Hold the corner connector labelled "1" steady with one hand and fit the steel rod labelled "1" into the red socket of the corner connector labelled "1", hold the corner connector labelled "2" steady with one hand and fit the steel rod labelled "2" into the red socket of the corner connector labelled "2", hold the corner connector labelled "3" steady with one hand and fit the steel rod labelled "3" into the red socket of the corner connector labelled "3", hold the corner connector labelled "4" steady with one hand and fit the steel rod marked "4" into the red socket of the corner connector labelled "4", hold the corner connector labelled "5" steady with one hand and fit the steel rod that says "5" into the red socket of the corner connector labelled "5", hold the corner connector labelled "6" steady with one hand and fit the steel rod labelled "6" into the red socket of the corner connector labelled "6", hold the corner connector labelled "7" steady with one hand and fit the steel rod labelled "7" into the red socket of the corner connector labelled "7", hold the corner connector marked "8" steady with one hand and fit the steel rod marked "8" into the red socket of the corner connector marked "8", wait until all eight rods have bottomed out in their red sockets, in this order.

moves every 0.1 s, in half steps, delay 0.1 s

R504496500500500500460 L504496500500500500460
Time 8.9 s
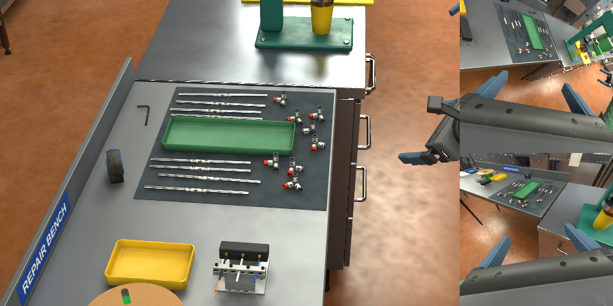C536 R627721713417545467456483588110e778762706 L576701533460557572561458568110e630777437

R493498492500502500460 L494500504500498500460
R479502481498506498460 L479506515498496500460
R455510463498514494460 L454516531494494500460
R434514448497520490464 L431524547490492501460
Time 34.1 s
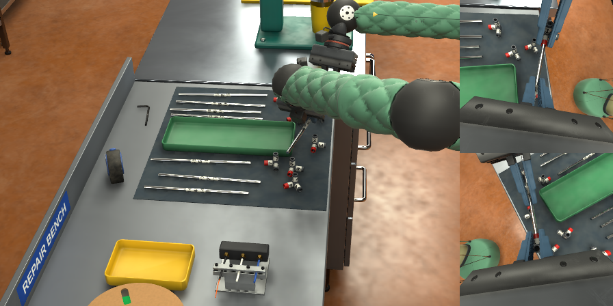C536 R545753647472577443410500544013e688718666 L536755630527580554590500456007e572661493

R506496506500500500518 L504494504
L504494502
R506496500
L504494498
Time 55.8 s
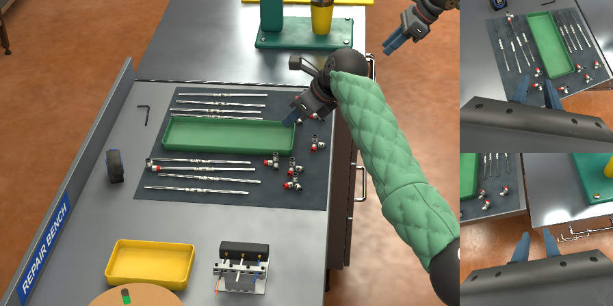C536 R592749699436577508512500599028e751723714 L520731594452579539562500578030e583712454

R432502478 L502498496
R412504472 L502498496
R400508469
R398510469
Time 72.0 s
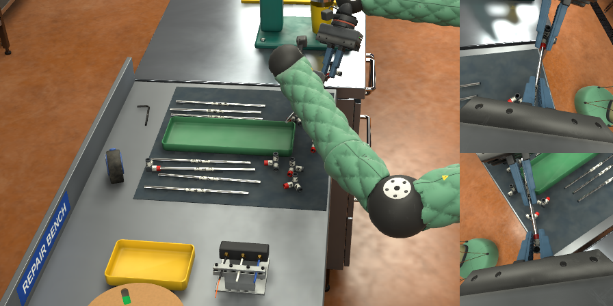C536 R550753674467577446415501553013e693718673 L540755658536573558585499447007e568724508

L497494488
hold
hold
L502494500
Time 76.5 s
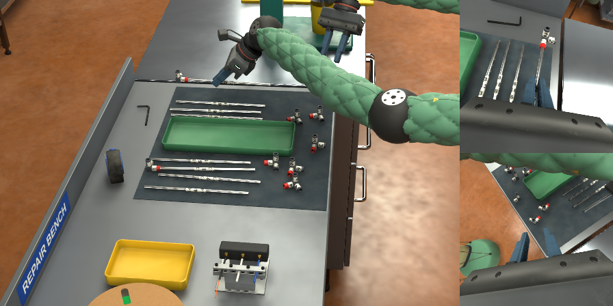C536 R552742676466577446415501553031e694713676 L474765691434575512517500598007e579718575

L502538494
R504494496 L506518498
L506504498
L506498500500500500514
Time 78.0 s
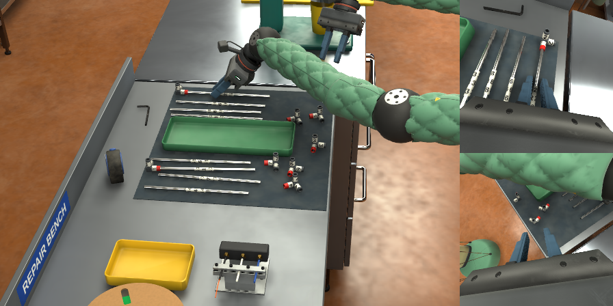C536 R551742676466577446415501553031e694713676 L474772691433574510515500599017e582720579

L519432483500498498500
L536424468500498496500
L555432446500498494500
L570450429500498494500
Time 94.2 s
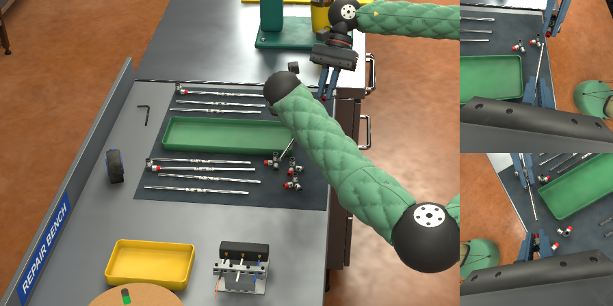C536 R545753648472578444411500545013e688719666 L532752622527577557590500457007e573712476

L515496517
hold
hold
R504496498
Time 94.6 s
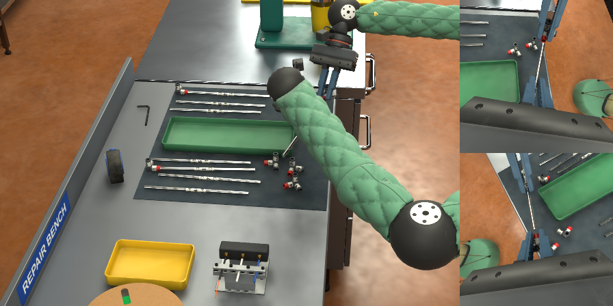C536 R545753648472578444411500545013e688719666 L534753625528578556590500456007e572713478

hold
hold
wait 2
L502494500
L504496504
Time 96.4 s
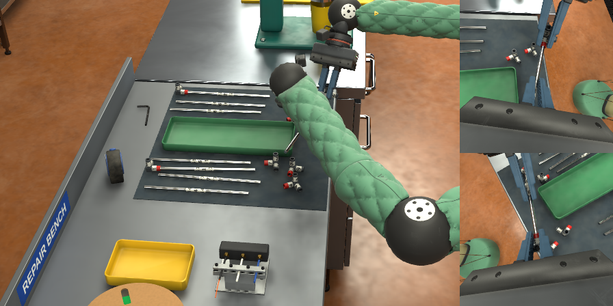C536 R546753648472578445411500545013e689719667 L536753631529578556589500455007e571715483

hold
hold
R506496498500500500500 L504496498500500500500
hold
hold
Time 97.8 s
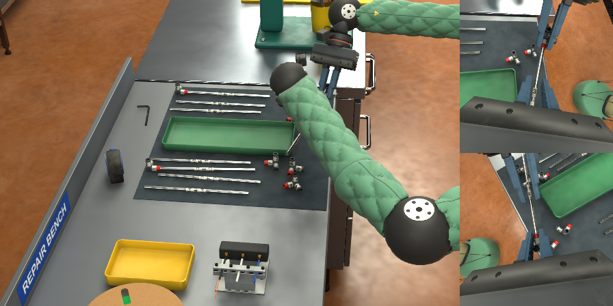C536 R546753649472579445411500545013e689719667 L536753631529577556589500455020e571715484

L502510494
L502508496
hold
L502498500
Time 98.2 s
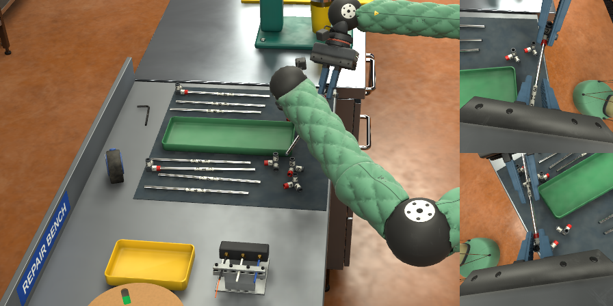C536 R546753649472579445411500545013e689719667 L536755630529577556589500455020e571715483

L502496500500500502480
R504494500498500502500
hold
hold
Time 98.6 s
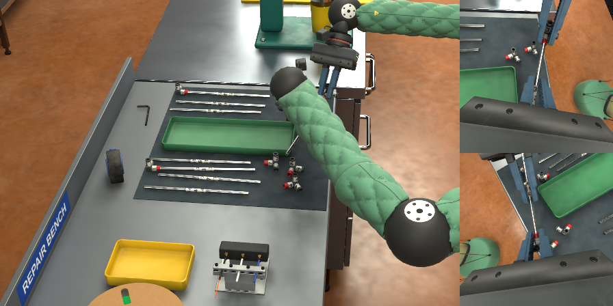C536 R546753649472579445411500545013e689719667 L536756631528578556589500455007e571715483

R506496498
hold
hold
R504494500 L507494508
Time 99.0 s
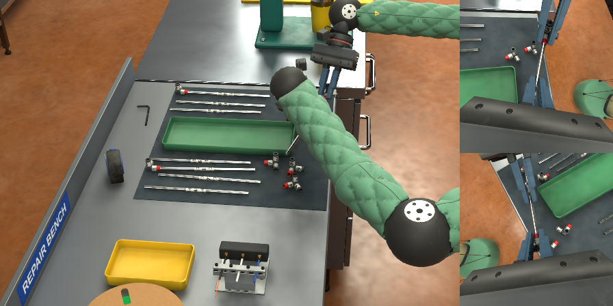C536 R546753649471578445411500546013e689720667 L536756630529578556589500454007e571715483

L511494517
L516492525
L520494529
L520494529
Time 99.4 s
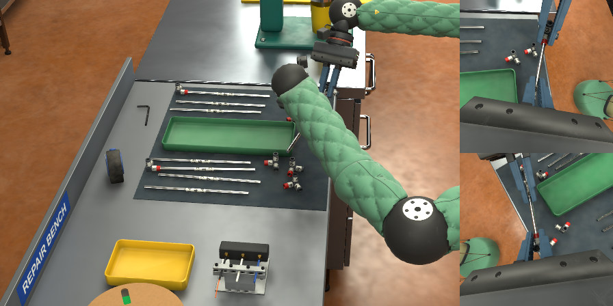C536 R547753651472579446411500546013e689719668 L537755633528579555589500455007e571716485

L520494529504500498500
L518494523
hold
L515496517
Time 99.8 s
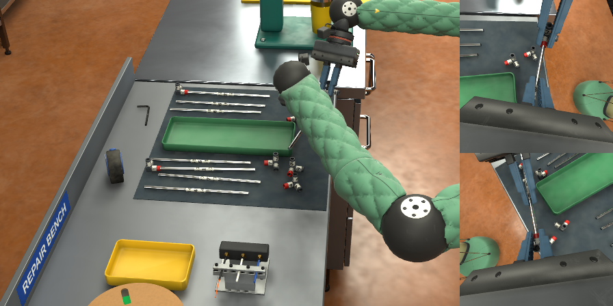C536 R547753652472580446411500546013e690719668 L538755635528579555589500455007e570716486

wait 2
L511496507
L504496496
L499496486
L495494480
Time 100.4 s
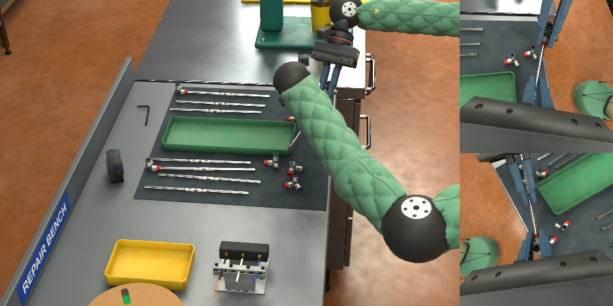C536 R546753650472579446411500546013e689719668 L537755633528578556589500455007e571716485

L495494484
hold
hold
L502494500
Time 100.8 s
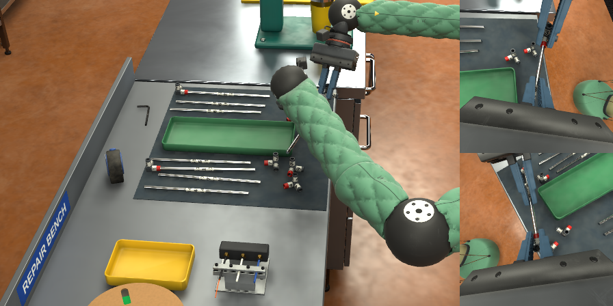C536 R546753648471578445411499546013e689719667 L537755631529578556589500454007e571716484

R508496503500500500518 L504494504
hold
hold
hold
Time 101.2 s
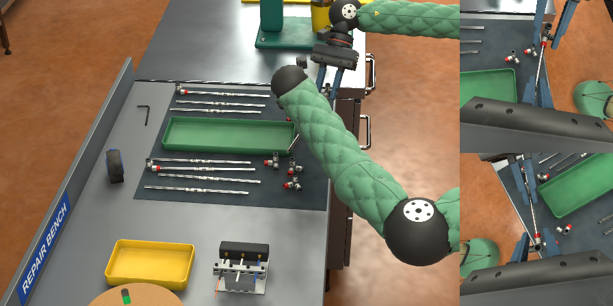C536 R546753649471578445411500546031e689720667 L537755632529577556589500455007e571716484

hold
R504496498
R504492500
R506476504
R509458509 L502496498
R513446513 L493494488500496500500
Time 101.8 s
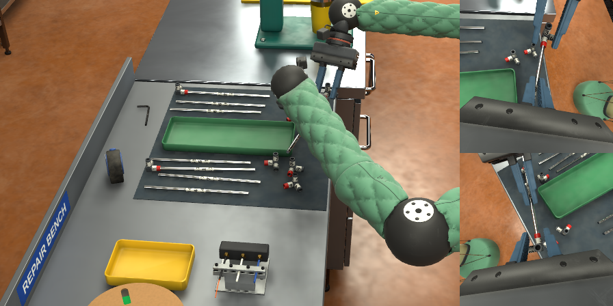C536 R546751649471578445411500546031e689718668 L537755632529577557589500455007e571716484

R513442513 L481494481500492500500
R511458509 L467490482500482500500
R506478504 L455490491500472500500
L452488507498464500500
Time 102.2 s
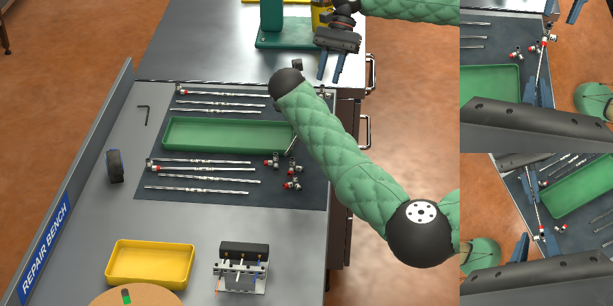C536 R548742652471578445411500546031e690714670 L532755629524577559593500463007e572715481

L455488523498462500500
L460488531500460502500
L462490529500458502500
L462488527500458502500
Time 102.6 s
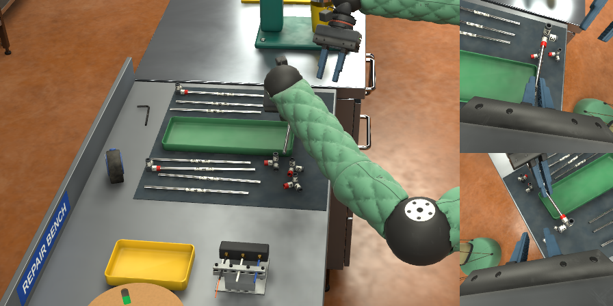C536 R547742652472578445411500546031e690714670 L522754634507578563599499489007e571715484

L460486527500460500500
L460488527498460500500
L460492529498460500500e489506551
L460492527500460502500e489504551
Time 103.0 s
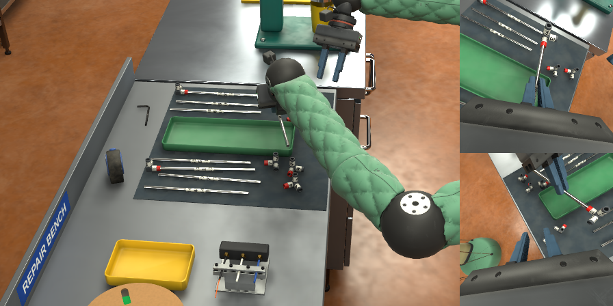C536 R548742652472578445411500546031e690714670 L513752639490578561598499518007e569714490

R504494500 L462494527500460502500
L462496525498460500500
L460498525498460500500
L460498525498460500500
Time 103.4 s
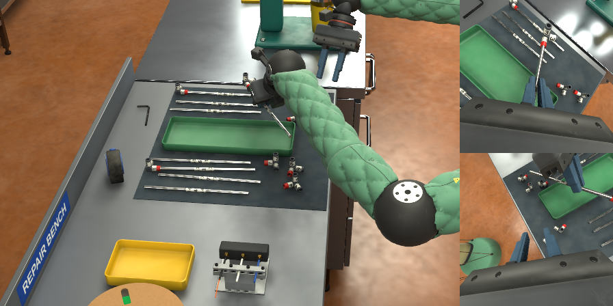C536 R548742652471578445411500546031e690714670 L504752645473579556589499545007e568715498

L462500525500460502500
L462502525500460502500
L462504525498460500500
L461504523498460500500
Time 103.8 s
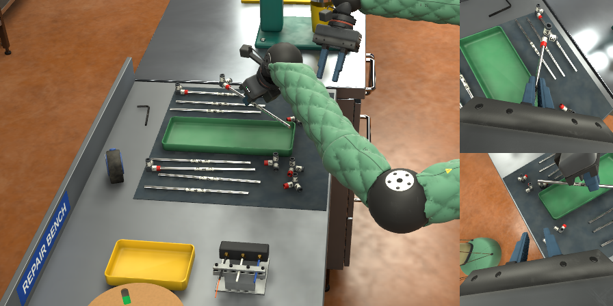C536 R547742652472578445411500546031e690714670 L496753649460579547576499565007e567716506

L463506522498460500500
L463510522498458500500
L465510522498460500500
L465510522498460502500
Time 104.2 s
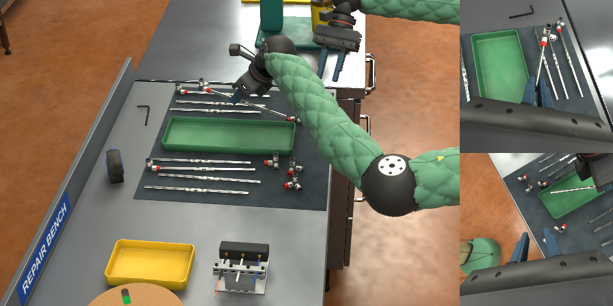C536 R547742652472578445411500546031e690714670 L486756655448579531551499586007e567718523

L465510520498460502500
L465512520498460500500
L465514520500460500500
L471524520500464500500
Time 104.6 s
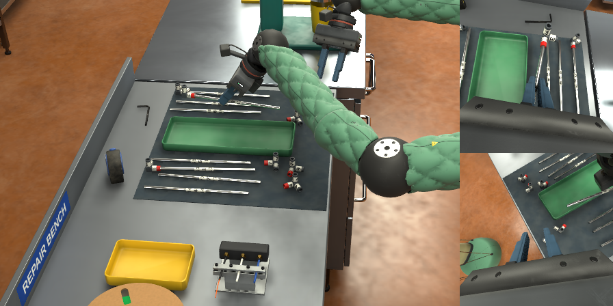C536 R548742652472578445411500546031e690714670 L478759659441580515525500597007e568719539

L477538516498470502500
L487550509498482500500
L496552502498492500500
L500538498500496500500
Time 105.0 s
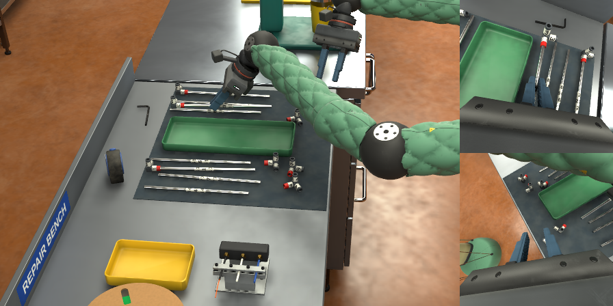C536 R547742652472578445411500545031e690714670 L473768662440580504507500600007e571722550

L504520500
L504504500
L504500500500500500515
L504496498500500500510
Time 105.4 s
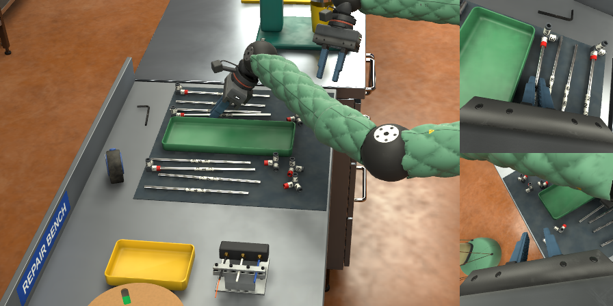C536 R548742652471578445411500546031e690714670 L473773663440580503505500600007e572723551

L504496498
hold
hold
hold
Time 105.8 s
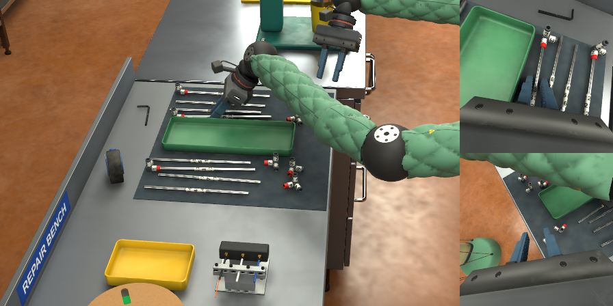C536 R547742652472578445411500546031e690714670 L473773663440580503505500600017e572723551

L504476500
L506456496500500500513
L515432481500502500500e494476496
L528424462
L542430437500502498500
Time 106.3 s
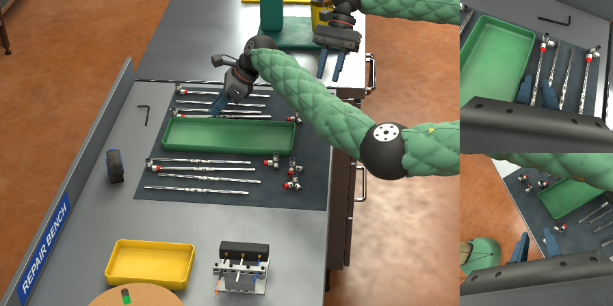C536 R547742652472578445411500545031e690714670 L475764660440580503506500600030e569718543

L555452420500502496500
R504496500 L560464408500502494500
L562472408
L566480405500502494500
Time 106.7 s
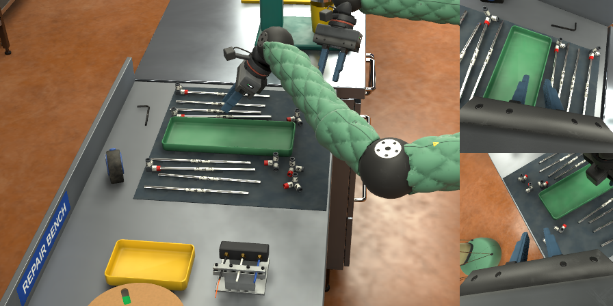C536 R548742652471578445411500546031e690714670 L485755644441581504508500600030e567716521

L566486405500502494500
L566494403498502494500
L566500403498502494500
L566508403
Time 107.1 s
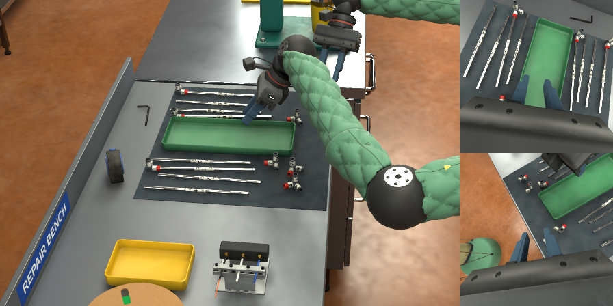C536 R548742652471578445411500545031e690714670 L498753624444582505509500600030e568714498

L564510404500502496500e516484411
L566516403500502494500e520480408
L566518403500502494500e524478408
L564522410500502494500
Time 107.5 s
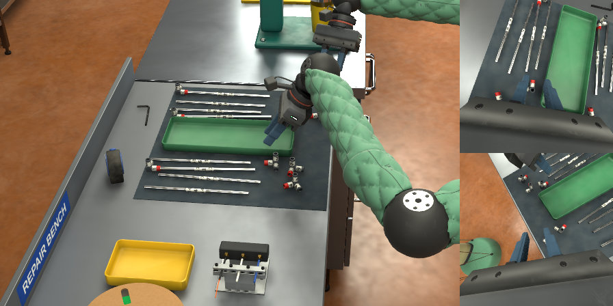C536 R547742652472578445411500545031e690714670 L511756605446584505510500599030e573709476

L555518420500502496500
L542516439500502496500
L526508464
L513502485
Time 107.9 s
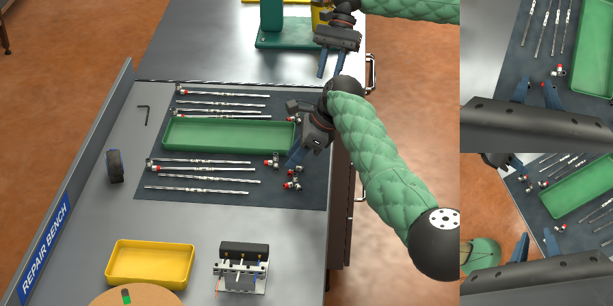C536 R548742652471578445411500546031e690714670 L520760591448585506512500599030e577705464

hold
R504496500
hold
L502496498
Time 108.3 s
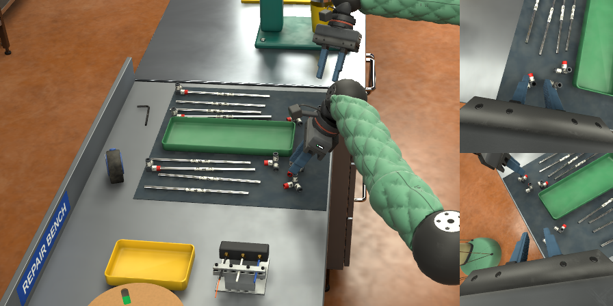C536 R547742652472578445411500545031e690714670 L521761589448585506512500599030e578705462

R506496498
hold
hold
hold
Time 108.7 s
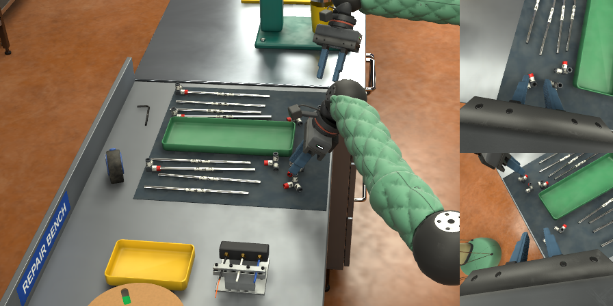C536 R548742652471578445411500546031e690714670 L521761589448585506512500599030e578705462

hold
L502496502
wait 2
R504496500
hold
L502506500
L502522500
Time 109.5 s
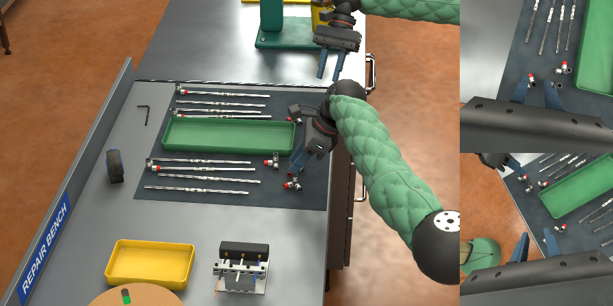C536 R548742652471578445411500546031e690714670 L521761589448585506512500599030e577705463

L502532498500498498500
L502532498
L504522500
L504512500
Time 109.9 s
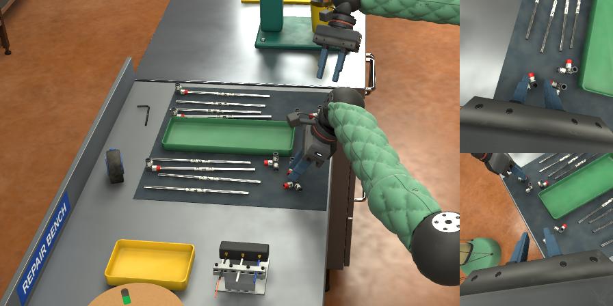C536 R547742652472578445411500546031e690714670 L521767589449586506511500599030e577706463

hold
hold
L504494500500500500470
hold
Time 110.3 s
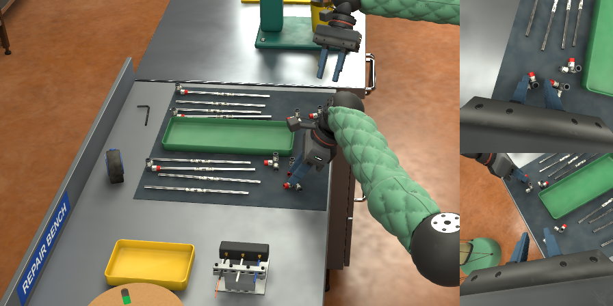C536 R548742652471578445411500546031e690714670 L521769589449586506511500599030e577707463

hold
hold
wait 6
L502494500
L504478502
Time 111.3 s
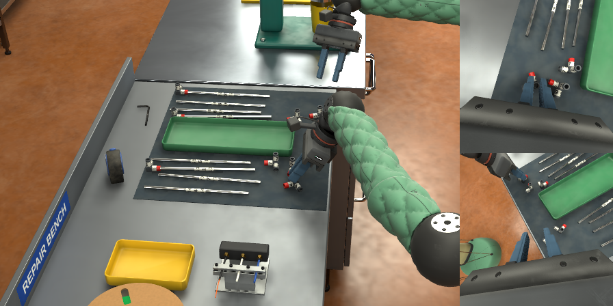C536 R548742652471578445411500546031e690714670 L521769589449586506511500599012e577707463

L506458506
L514440523500502500500
L523436547500504500500
L537452574498506502500
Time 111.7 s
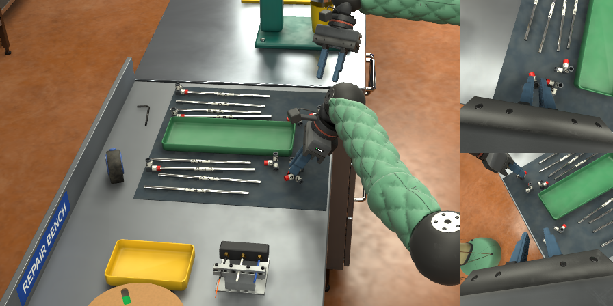C536 R548742652471578445411500546031e690714670 L522761592450586506512500599012e576707466

L544472591498506502500e470526588
R504496500 L549492603500508500500
L547500601502508500500
L544514587500506500500
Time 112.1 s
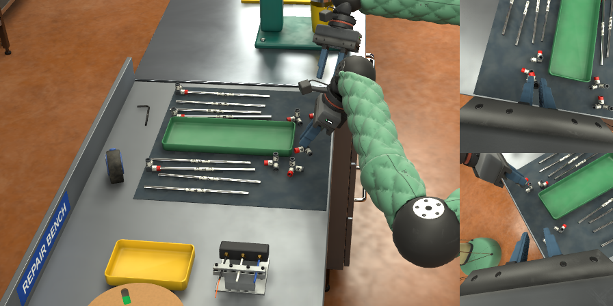C536 R547742652472578445411500545031e690714670 L530756608449586508516501599012e572710478

L537524570500504502500
L523538543
R504496496 L511542519502502500500
L504538502
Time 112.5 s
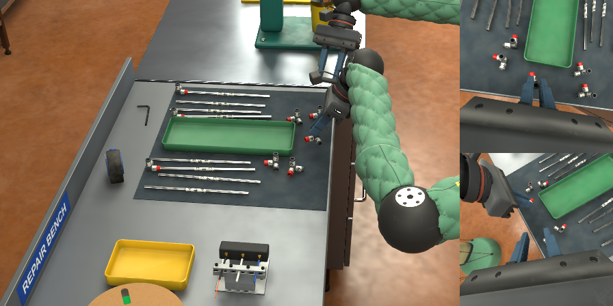C536 R548742652471578445411500545031e690714670 L537763624449586509519501598012e569717492

L504530500
L504516500
hold
R504496500
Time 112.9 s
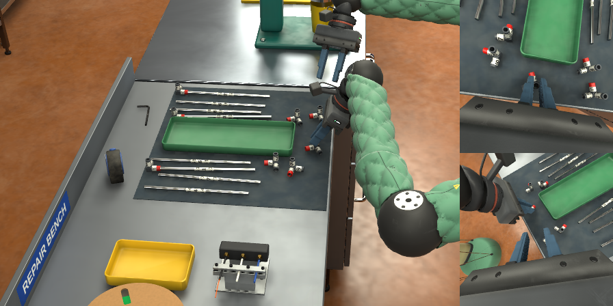C536 R547742652471578445411500546031e690714670 L537769624450586510520500598012e570719492

L504496500498500500518
R504494500
hold
hold
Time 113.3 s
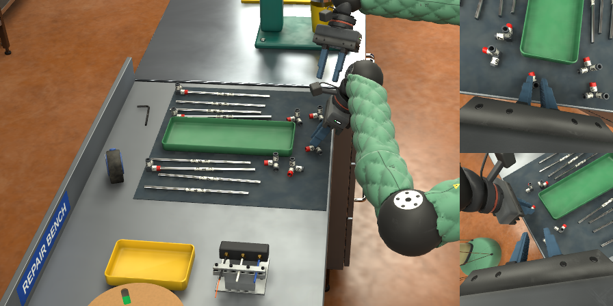C536 R547742652471578445411500545031e690714670 L537769624450586510520501598030e569719492

L502496500
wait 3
L500480496
R504498496500502500497 L491462493502500502494
R501500490500506500500 L469444484
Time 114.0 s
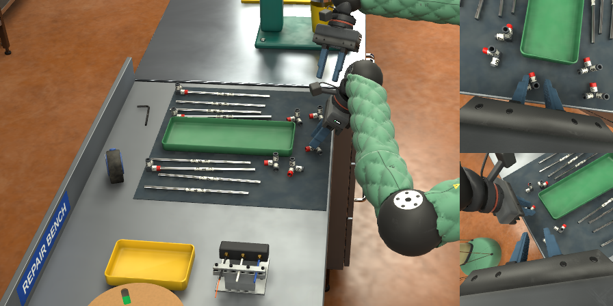C536 R547742652472578445411500546031e690714670 L537768624450586509520501598030e569718492

R495506480500514500500 L444440474500500502500
R488512467500524500500 L419446463500498504500e501478482
R481520453500532500500 L407462456
R479524449500538500500 L403472454500498504500
